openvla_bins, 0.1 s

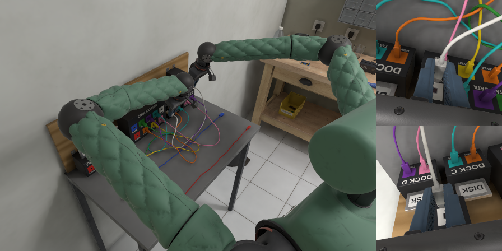R 21 -200 1291, -30 56 77, -62 50 -60, 14. L -80 -60 1247, -29 56 77, -63 50 -60, 14. Camera 875, 3 -76 -65

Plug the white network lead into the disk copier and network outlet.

127 128 128 128 128 128 0 127 128 128 128 128 128 0
